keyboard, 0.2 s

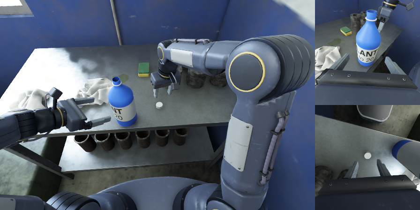R 24 518 456, -9 99 5, -92 -6 -38, 56. L -220 470 334, 64 50 58, 68 -1 -73, 110. Camera 639, 0 80 60, 100 0 0

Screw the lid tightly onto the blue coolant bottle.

R> a11 f30 w14 k1 q10 l4 L> d10 f12 w13 e1
